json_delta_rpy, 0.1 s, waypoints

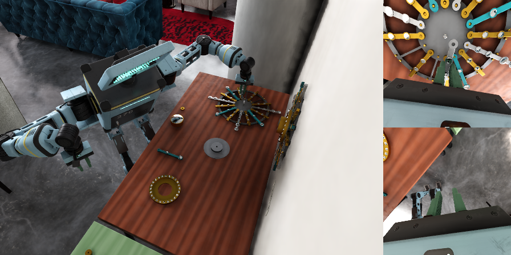R 356 -344 197, 1 0 -100, 0 -100 0, 26. L 274 688 75, 1 0 -100, -71 -71 -1, 11. Base. Camera 1120 -301 1120, -55 38 -74, 57 82 0

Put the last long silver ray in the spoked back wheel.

{"right": {"position": {"x": 0.5, "y": 0.1, "z": 0.8}, "rotation": {"roll": 0.1, "pitch": 0.3, "yaw": -0.1}}, "left": {"position": {"x": -14.2, "y": 58.5, "z": -20.0}, "rotation": {"roll": 0.5, "pitch": 0.3, "yaw": -7.9}, "grip": 0.00}, "base": {"forward": 0.5, "left": 0.2, "turn_left": 0.0}}
